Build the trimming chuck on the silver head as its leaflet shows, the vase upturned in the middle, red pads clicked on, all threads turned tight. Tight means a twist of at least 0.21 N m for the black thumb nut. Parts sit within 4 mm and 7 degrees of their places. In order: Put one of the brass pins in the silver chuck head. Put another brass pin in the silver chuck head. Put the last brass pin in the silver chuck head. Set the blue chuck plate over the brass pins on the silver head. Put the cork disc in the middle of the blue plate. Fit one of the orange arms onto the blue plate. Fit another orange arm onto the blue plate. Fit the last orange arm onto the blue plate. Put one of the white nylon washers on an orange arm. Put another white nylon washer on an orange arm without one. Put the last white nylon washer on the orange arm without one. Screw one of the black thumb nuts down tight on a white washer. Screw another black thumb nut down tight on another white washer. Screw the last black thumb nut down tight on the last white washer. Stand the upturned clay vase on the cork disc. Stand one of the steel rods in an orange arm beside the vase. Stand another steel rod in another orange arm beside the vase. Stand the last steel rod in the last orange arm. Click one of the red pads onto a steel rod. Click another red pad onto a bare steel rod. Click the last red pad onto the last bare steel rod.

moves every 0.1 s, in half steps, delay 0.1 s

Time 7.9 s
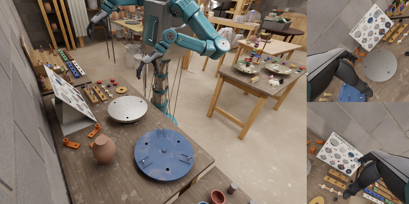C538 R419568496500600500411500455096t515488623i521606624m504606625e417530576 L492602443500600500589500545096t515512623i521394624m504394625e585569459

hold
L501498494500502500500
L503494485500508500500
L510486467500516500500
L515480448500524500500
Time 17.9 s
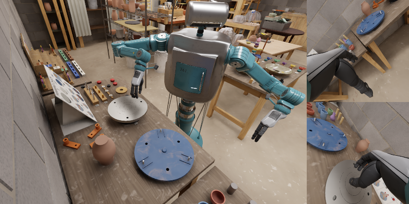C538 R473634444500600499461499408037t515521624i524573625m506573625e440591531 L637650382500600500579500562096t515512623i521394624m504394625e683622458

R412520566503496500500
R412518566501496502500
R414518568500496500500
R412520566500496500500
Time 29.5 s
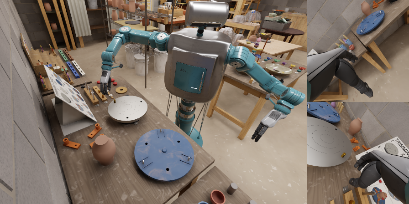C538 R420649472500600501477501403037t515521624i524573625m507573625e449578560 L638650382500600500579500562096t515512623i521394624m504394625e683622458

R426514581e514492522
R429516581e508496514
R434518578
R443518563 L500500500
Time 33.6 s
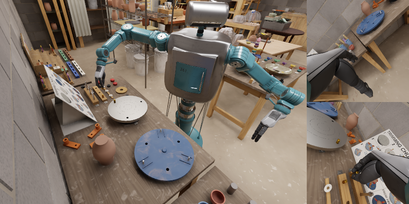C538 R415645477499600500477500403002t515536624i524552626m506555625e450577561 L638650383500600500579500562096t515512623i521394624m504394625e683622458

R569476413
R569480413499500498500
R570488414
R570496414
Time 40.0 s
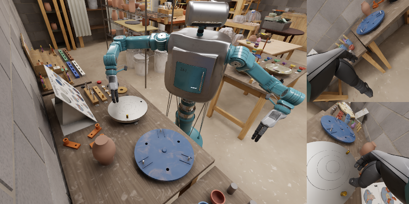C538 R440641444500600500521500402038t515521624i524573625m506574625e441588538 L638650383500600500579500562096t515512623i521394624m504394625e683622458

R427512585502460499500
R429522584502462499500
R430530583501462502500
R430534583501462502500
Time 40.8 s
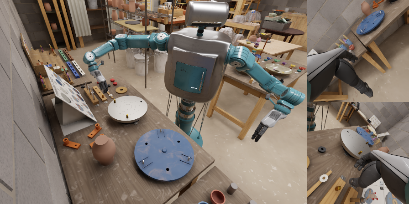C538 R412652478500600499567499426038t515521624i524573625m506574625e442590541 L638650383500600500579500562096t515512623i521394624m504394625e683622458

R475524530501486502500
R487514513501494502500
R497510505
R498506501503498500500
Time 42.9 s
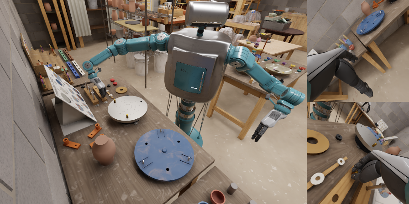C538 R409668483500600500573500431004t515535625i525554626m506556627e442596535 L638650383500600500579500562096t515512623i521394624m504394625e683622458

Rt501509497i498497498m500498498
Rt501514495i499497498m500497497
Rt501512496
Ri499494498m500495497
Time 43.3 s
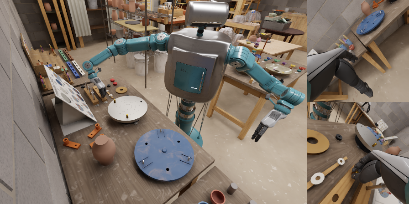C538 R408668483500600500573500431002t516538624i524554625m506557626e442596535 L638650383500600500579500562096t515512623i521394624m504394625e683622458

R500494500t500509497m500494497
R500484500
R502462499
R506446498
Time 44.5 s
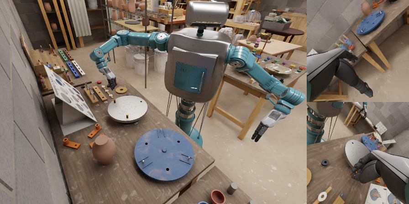C538 R435643473499600500573501431002t516538624i524553625m507556625e445583551 L638650383500600500579500562096t515512623i521394624m504394625e683622458

R600484462
R602494461
R602506461
R603514462
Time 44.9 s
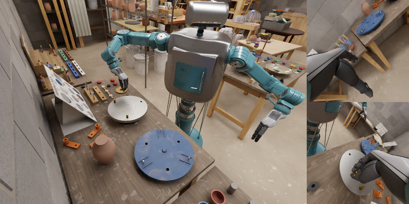C538 R457641465499600500573501431002t516538624i524553625m507556625e444584549 L638650383500600500579500562096t515512623i521394624m504394625e683622458

R601518464
R594520464e489524457
R579522471e491520459
R561520477e493516462
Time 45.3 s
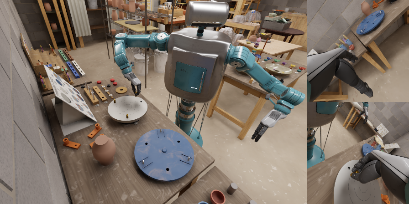C538 R476645458499600500573500431002t516538624i524553625m507556625e442589541 L638650382500600500579500562096t515512623i521394624m504394625e683622458

R536516487502500499500
R515510493
R506508498
hold
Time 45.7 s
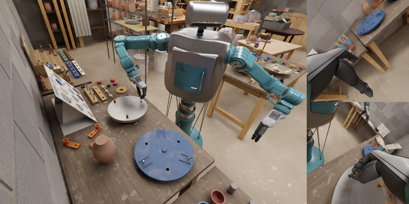C538 R481648456500600501573501431002t516538624i524553625m507556625e441591538 L638650383500600500579500562096t515512623i521394624m504394625e683622458

R502502499
R500502500
hold
hold
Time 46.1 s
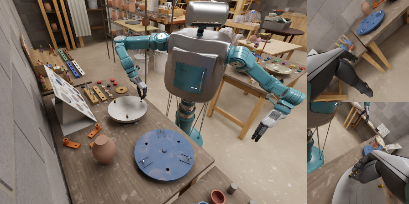C538 R482648456500600501573501431002t516538624i524553625m507556625e441591538 L638650383500600500579500562096t515512623i521394624m504394625e683622458

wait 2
R500502500
R499506498
R497508500
R497510500t501509497i498496498m499493497
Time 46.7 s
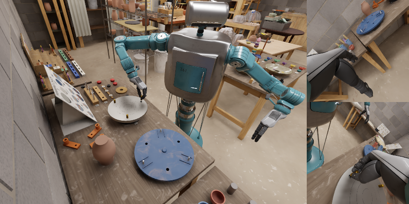C538 R481649456500600501573501431002t516538624i524553625m507556625e441592537 L638650383500600500579500562096t515512623i521394624m504394625e683622458

R500510500
R500510500
R500510500
R500510500
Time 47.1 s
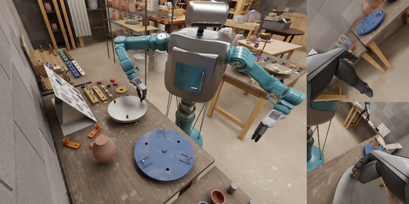C538 R481652456500600501573501431002t516537624i524554625m506556625e442592537 L638650383500600500579500562096t515512623i521394624m504394625e683622458

R500510500
R500510500
R498510501
R498510501
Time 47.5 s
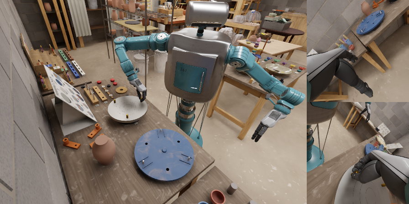C538 R481654456500600501573500431002t516537624i524554625m506556625e442593537 L638650383500600500579500562096t515512623i521394624m504394625e683622458

R498508501
hold
hold
hold
Rt500505499i500497499m500497499
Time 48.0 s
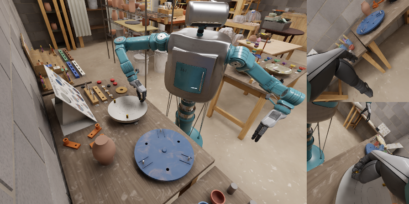C538 R481655456500600500573500431002t516537624i524554625m506556625e442593537 L638650383500600500579500562096t515512623i521394624m504394625e683622458

Rt499500500i500499500m500499500
Rt500499500i500501500m500501500
Rt500499500i499502500m500502500
Rt500498500i500503500m500502500
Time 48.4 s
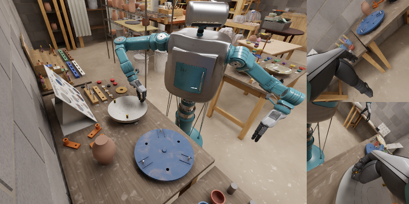C538 R481655456500600501573501431006t516536624i524555625m506557626e442593537 L638650383500600500579500562096t515512623i521394624m504394625e683622458

Rt500497500i500503500m500503500
Rt500492500i501511500m500509500
Ri500510500
Ri500507500m500505500
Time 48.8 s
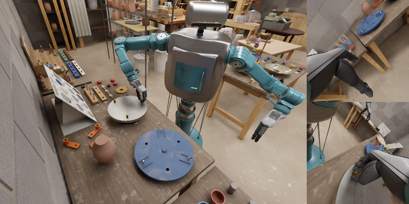C538 R481655456500600501573501431020t516529624i524564625m506565626e442593537 L638650383500600500579500562096t515512623i521394624m504394625e683622458

hold
Rt499499500
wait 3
Lm500501500
Li498500500m500515500
Li496500500m500547485
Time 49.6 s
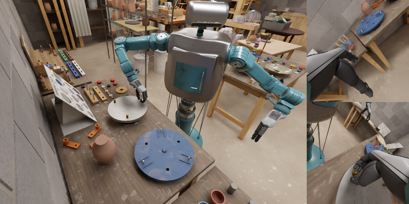C538 R481655456500600501573501431024t515527624i524566625m506566626e442593537 L638650383500600500579500562096t515512623i521394624m504395625e683622458

Li495500500m501555465
Lm502541453
Li498500500m502517465
hold
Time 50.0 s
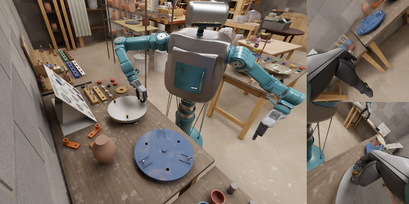C538 R481655456500600501573501431024t515527624i524566625m506566626e442593537 L638650383500600500579500562072t515512623i516396624m505454585e683622458

Lm500501494
hold
R500492500
R500478500
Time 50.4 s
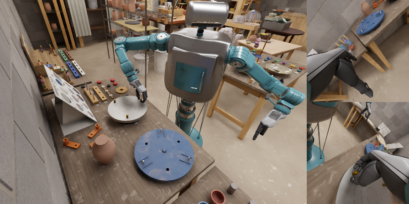C538 R481655456500600501573501431024t515527624i524566625m506566626e442593537 L638650383500600500579500562072t515512623i516395624m506456574e683622458

R500468500
R500466500
R500472500
hold
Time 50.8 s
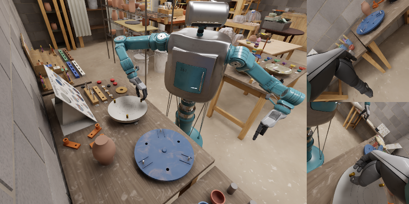C538 R481648456500600500573501431024t515527624i524566625m506566626e442591538 L638650383500600500579500562072t515512623i516394624m506456574e683622458

hold
R500500500
hold
Rt500499500i499502500m500499499
Rt500491502i499512502m500492494
Rt500477502i497525502m499479476
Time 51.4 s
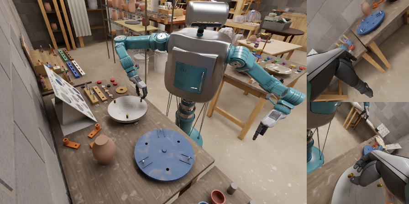C538 R481647456500600501573501431027t515525625i524570626m506564624e441591538 L638650383500600500579500562072t515512623i516394624m506456574e683622458

Rt501468500i494532499m500479461
Rt500470497i493526496m500488460
Ri494515496m501498478
Ri497506498m501499491
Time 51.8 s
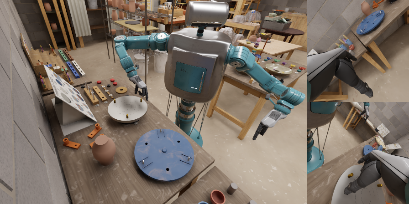C538 R481647456500600501573501431068t515491624i516604624m506543579e441591538 L638650383500600500579500562072t515512623i516394624m506456574e683622458

Rt500497499m500500495
Rm500500496
R499500496 L493500501501498502500
R499498488500504497500 L480502500504496502500
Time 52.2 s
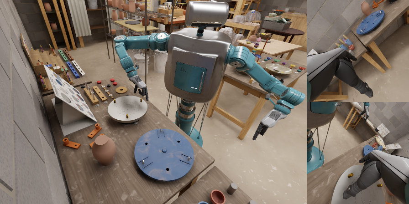C538 R481647456500600501573501431071t515488623i515606624m506543575e441591538 L637650383499600500578500562072t515512623i516394624m506456574e683622458

R499496473503512495500 L460504501505494503500
R498494458507518492500 L436508502509488508500
R497494444508524491500 L411510504511484511500
R495492432510530490500 L397512505514482514500
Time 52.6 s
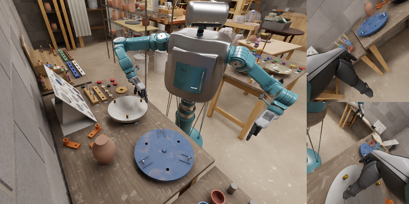C538 R481646448505600505564500423072t515488623i515606624m506543575e441594531 L624651383495600506573500568072t515512623i516394624m506456574e682623453

R495492425510532487500 L390512505515480516500
R495492425509532485500 L388512504515480516500e469522448
R495492425506532485500 L389512498514480517500e458532447
R495492425504532486500 L393512487512480519500e446540448
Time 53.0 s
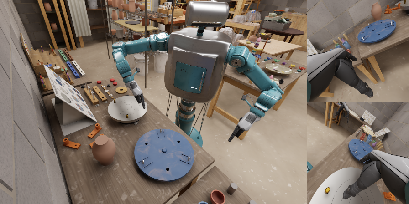C538 R480644432517598509544500410072t515488623i515606624m506543575e441597518 L600654384482597515563499578072t515512623i516394624m506456574e676626442

R496496427506534485500 L400512469512478519500e435546449
R496500427505534483500 L406512452510478520500e423548451
R494510428502532483500 L411512438510480520500e416546454
R494518428500532484500 L413514428510480520500
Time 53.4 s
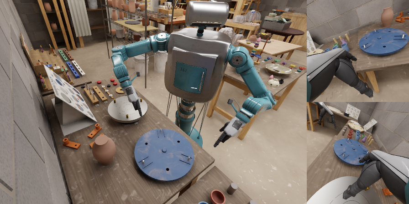C538 R479644416531595507522500402072t515488623i515606624m506543575e443600507 L580656375467592520550499586072t515512623i516394624m506456574e661636431

R494526428500532484500 L415514424509480521500
R496530430500534484500e518516455 L416516426508480519500
R496532430500534484500 L424516433506480518500
R494532428498532484500 L438520444504484515500
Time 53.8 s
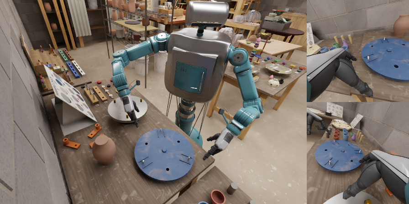C538 R479650401543590499498500400072t515488623i515606624m506543575e447604497 L562659360453586520538499592072t515512623i516394624m506456574e642641423

R496534430498532484500 L458520462501488512500
R495534432496532485500 L477516480501494507500
R497534441494528487500 L491510492500496503500
R497532451494524489500 L496506495
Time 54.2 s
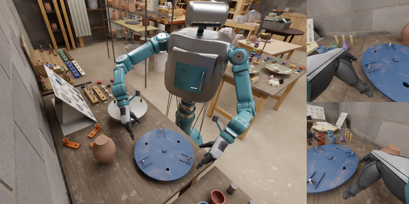C538 R478657386552584487476500403072t515488623i515606624m506543575e453609488 L555662355447583519533500594072t515512623i516394624m506456574e636642422

R497526467498516494500 L498504497
R498518484499508498500
R499510493497504500500
R500506497
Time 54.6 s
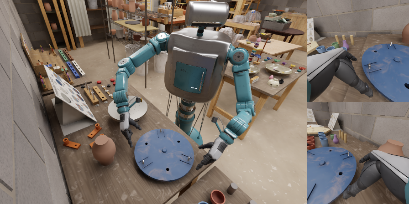C538 R478661381553583482468500405072t515488623i515606624m506543575e456612485 L555662355447583518533500595072t515512623i516394624m506456574e635642422

R500504497 L500502500501500502500
hold
hold
hold
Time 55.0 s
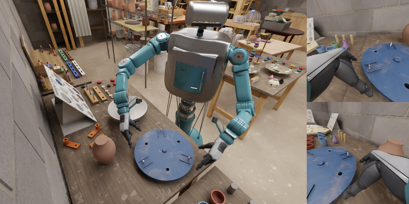C538 R478661381553582481468499405072t515488623i515606624m506543575e457612485 L555662355447582519533500595072t515512623i516394624m506456574e635642422

R497510500502502499500 L497508500
R494522499 L496520498
R493534498 L495532497
R493540498 L495538497497500500500
R496540498 L496538498
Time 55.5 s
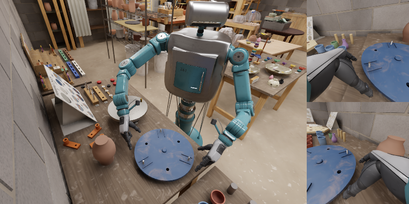C538 R477666381554582482467500405072t515488623i515606624m506543575e459615484 L554667354447582519533500594072t515512623i516394624m506456574e634643423

R499538498 L499536498
R503530498 L496526501
R510522497 L491518505
R515510496 L485508507
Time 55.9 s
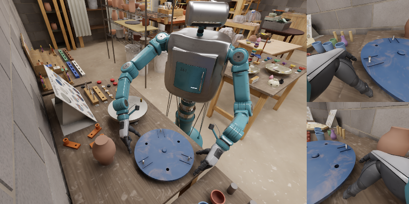C538 R477674380554582482467500405072t515488623i515606624m506543575e462618482 L553674354447583518533501594072t515512623i516394624m506456574e633645425

R516502495e501494492 L482502506
R519500492 L479500506
R519498492 L481500505
R516500495 L484500505
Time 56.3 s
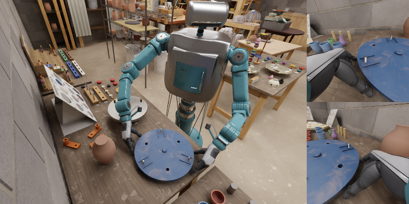C538 R481675379554582482467500406072t515488623i515606624m506543575e463618481 L549674355447583518533501594072t515512623i516394624m506456574e630645425

R512498496 L488498504
R510496497t501500500 L492496503
R509490498t502500500 L494492502501500502500
R508482497t503500500 L496482501
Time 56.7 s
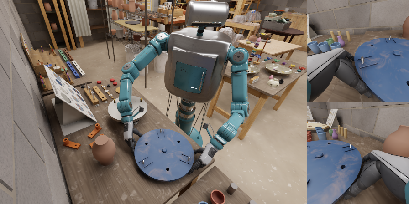C538 R482674379553583481467500406072t513488623i514606623m506543575e463617481 L548674356447583518533500595072t513512623i514394623m506456574e629645425

R508474497t504500500i503499500 L497472502t504500500
R506468498 L497466502
R506468498t505500500 L495470504t506500500i503500500
R506474498t506500500i504501500 L494476502
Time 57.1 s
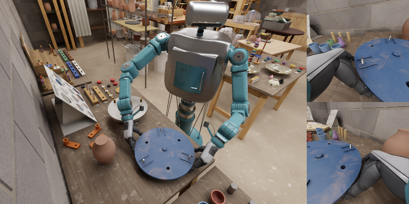C538 R482670379553583482467500406071t513488622i514604623m506543575e461615481 L548670356447583518532500595072t513512623i514394623m506456574e630645424

R506482498 L496482501
R506488498 Lt505500500i503500500
Rt506499500 Lt506500501
Rt507500499 L494494502
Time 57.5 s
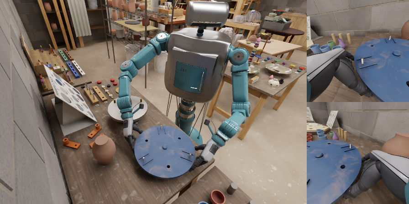C538 R482668379553583482467501406071t515488622i515605623m506543575e460615482 L548668356447583518532500595071t514512623i515395623m506456574e630644423

R508492497t506501500 Lt506500500i503499500
Rt505502500i503499501
Rt505503501i503497501 Lt506500500i503499500
Rt501504501i503495502 Lt506500500i503500500
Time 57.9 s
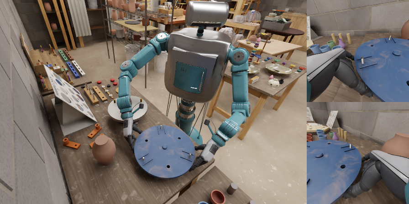C538 R482668379553583482467500406071t516489622i515606623m506543575e460615482 L548668356447583518532500595071t515512623i515395623m506456574e630644423

Rt505503501i503493502 Li503502501
Ri503492502 Li503503501
Rt504503501i503491503 Lt507499500i503505502
Rt499504501i502491503 Lt507497500i503505502
Rt504504501i503490503 Lt506496500i502506502
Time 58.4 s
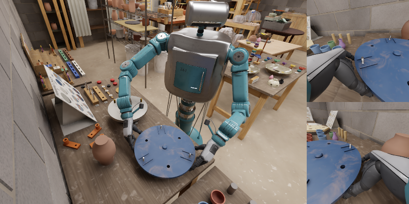C538 R482668379553583482467501406070t515488622i515602624m506543575e460615482 L548668356447583518532500595071t516512622i516397624m506456574e630644423

Rt504504500i503490502 Lt505496501i502507502
Rt505503500i503492502 Lt502496501i502508502
Rt503503501i503493502 Lt505496501i502508502
Rt504503501 Lt501495501i502508502
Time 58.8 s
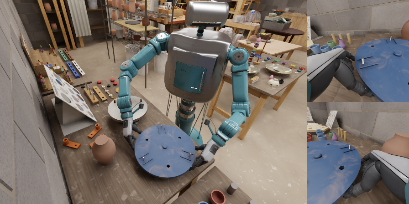C538 R482668379553583481466500406066t515489621i515597626m506543575e460615482 L548668356447583518532500595070t516513622i516400625m506456574e630644423

R509494498t504503501 Lt504495501i502508502
Rt503503501 Lt503495501i502508502
Rt500503500 Lt505496501i503507502
Rt504502500 Lt504496502i503507502
Rt502502500i504496501 Lt500495501
Rt505502501 Lt503496501
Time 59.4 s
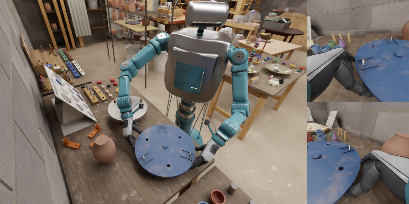C538 R482668379553583481466501406064t514491622i515595626m506543575e460615482 L548668356447583518532500595067t514512622i515404626m506456574e630644423

Rt504502501i503498501 Lt503496501
Rt501502501 Lt506497501i503504501
Rt502501500i503498500 Lt502497501i503503501
Rt504501500 Lt506498501
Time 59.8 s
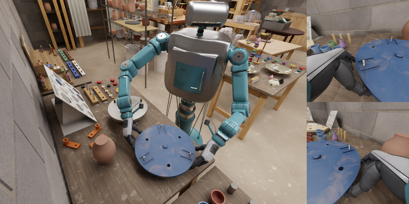C538 R482668379553583481466501406063t513492623i516597626m506543575e460615482 L548668356447583518532500595064t513509622i516404626m506456574e630644423

Rt506501500i503499500 Lt503498500i502503500
Rt507501501 Lt507499500i503503500
Li503502500
Ri502498501
